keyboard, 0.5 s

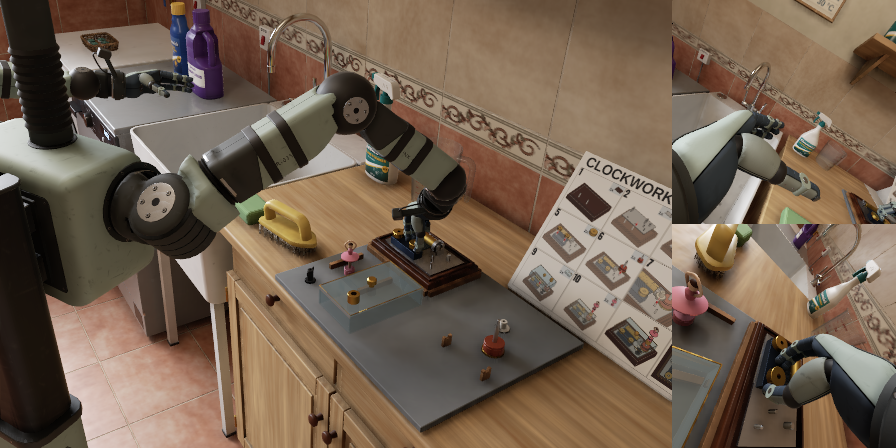R 178 688 1101, 0 100 0, -17 0 99, 30, tips 12 18 104, 19 61 105, 6 61 106, -8 34 55. L -341 490 1414, 93 15 -33, -33 0 -94, 81, tips 13 10 103, 18 -89 104, 3 -89 105, -11 -90 102. Base. Camera 761, 2 51 86, 100 -3 0

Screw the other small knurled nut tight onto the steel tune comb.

R> d1 s1 q24 L> d1
